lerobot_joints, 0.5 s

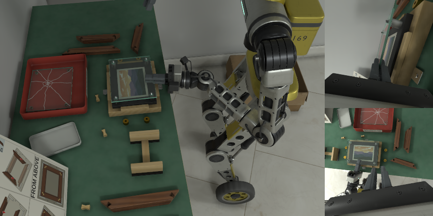R joints 119 36 -93 113 -81 80 -127, 425 -68 1129, 35 17 -92, 43 -90 0, 13. L joints -10 16 -41 119 -74 -43 -16, 426 82 917, 100 -4 0, 0 0 -100, 4. Torso joints 417. Base. Camera 373 918 1834, 0 -61 -80, -100 0 0
{"right_j1.pos": 119.3, "right_j2.pos": 35.6, "right_j3.pos": -93.1, "right_j4.pos": 112.9, "right_j5.pos": -81.0, "right_j6.pos": 79.6, "right_j7.pos": -126.6, "right_grip.pos": 12, "left_j1.pos": -10.4, "left_j2.pos": 15.6, "left_j3.pos": -41.4, "left_j4.pos": 119.2, "left_j5.pos": -74.0, "left_j6.pos": -43.3, "left_j7.pos": -15.6, "left_grip.pos": 3, "t1.pos": 416.5, "forward.pos": 0.0, "left.pos": 0.0, "turn_left.pos": 0.0}

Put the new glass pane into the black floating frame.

{"right_j1.pos": 119.3, "right_j2.pos": 35.6, "right_j3.pos": -93.1, "right_j4.pos": 112.9, "right_j5.pos": -81.0, "right_j6.pos": 79.6, "right_j7.pos": -126.6, "right_grip.pos": 12, "left_j1.pos": -10.4, "left_j2.pos": 15.6, "left_j3.pos": -41.4, "left_j4.pos": 119.2, "left_j5.pos": -73.8, "left_j6.pos": -43.3, "left_j7.pos": -15.8, "left_grip.pos": 17, "t1.pos": 416.6, "forward.pos": -0.2, "left.pos": 0.0, "turn_left.pos": 0.0}
